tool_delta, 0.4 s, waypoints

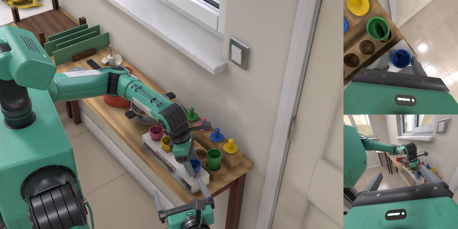R 20 950 824, -27 7 96, 96 -9 27, 110. L 72 1152 1105, 33 94 -8, -18 -2 -98, 61. Camera 1238, 0 64 77, 100 0 0

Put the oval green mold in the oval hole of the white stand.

R500500500500500500500 L524489463506500484500
